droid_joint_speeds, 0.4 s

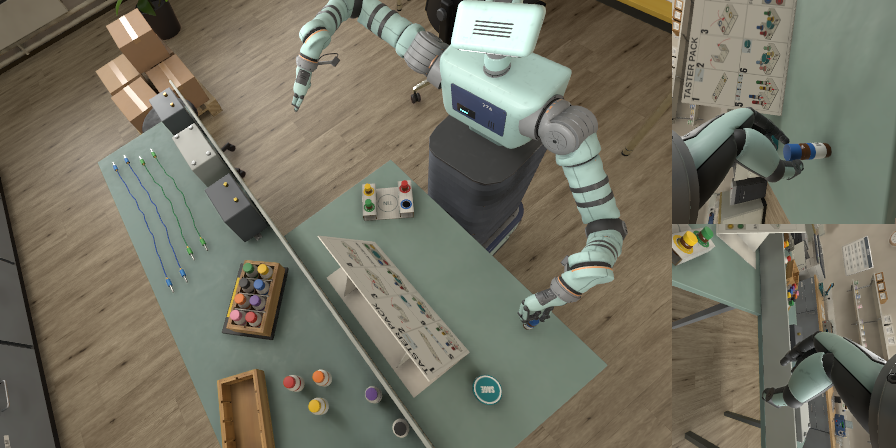R joints 142 117 -109 120 -114 79 152, 459 -420 261, 20 -37 -91, 88 48 0, 25, tips 12 13 104, 13 65 105, 5 37 62. L joints 17 47 30 113 89 -108 -6, 477 472 70, 25 34 -91, -81 59 0, 16, tips 13 -19 104, 13 -59 105, 5 -37 62. Torso joints 190. Base. Camera 844 406 1092, -18 -45 -88, -72 67 -19

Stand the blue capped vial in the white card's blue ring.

[0.00, 0.00, 0.00, 0.00, 0.00, 0.00, 0.00, 0.69, 0.000, 0.000, 0.000, 0.000, 0.000, 0.000, 0.000, 0.000, 0.000, 0.00, -0.03, 0.00, -0.02, -0.03, 0.02, -0.04, 0.90, 0.000, -0.016, 0.002, 0.000, 0.015, 0.002, 0.000, 0.000, 0.000, 0.001, 0.000, 0.000, 0.000]
